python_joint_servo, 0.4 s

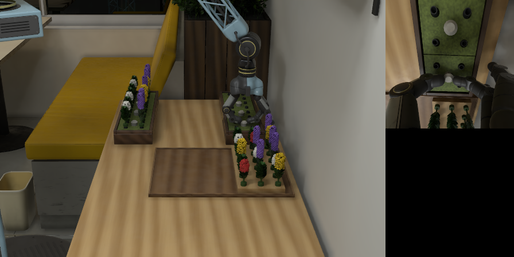R joints 11 76 -19 69 30 40 -10, 803 -296 61, 0 0 -100, 86 -50 0, 16, tips 0 -23 158, 30 95 176, 0 16 160, -30 95 176. Torso joints 749. Base. Camera -223 -1707 780, 46 80 -39, 87 -50 0
arm.servo_j([0.188, 1.327, -0.339, 1.210, 0.532, 0.693, -0.172])
arm.gripper.move(0.016)
arm.move_thumb(0.000, -0.023, 0.158)
arm.move_index(0.030, 0.095, 0.176)
arm.move_middle(0.000, 0.016, 0.160)
arm.move_ring(-0.030, 0.095, 0.176)
torso.move(0.749)
base.move(0.000, 0.000, 0.000)

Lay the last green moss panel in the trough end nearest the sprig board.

arm.servo_j([0.188, 1.326, -0.339, 1.211, 0.532, 0.694, -0.172])
arm.gripper.move(0.020)
arm.move_thumb(0.000, -0.026, 0.158)
arm.move_index(0.030, 0.100, 0.173)
arm.move_middle(0.000, 0.020, 0.160)
arm.move_ring(-0.030, 0.100, 0.173)
